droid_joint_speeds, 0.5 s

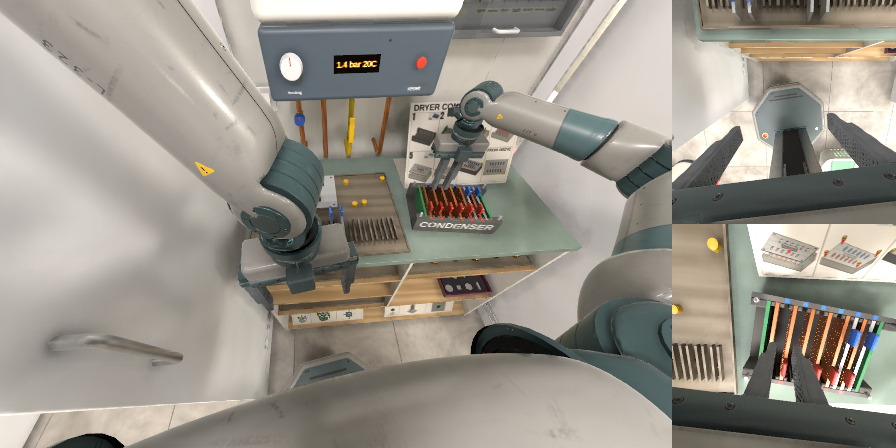R joints 77 66 -78 99 -96 91 -133, 578 -467 131, 0 0 -100, -25 -97 0, 24. L joints 147 -5 -122 142 -61 29 -68, 281 -2 233, 0 0 -100, 0 -100 0, 128. Torso joints 757. Camera 127 -20 634, 59 -13 -80, -22 -97 0

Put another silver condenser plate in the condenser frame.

[0.05, -0.41, -0.06, 0.23, -0.05, 0.06, 0.54, 0.81, 0.00, 0.00, 0.00, 0.00, 0.01, 0.00, 0.00, 0.00, -0.001]
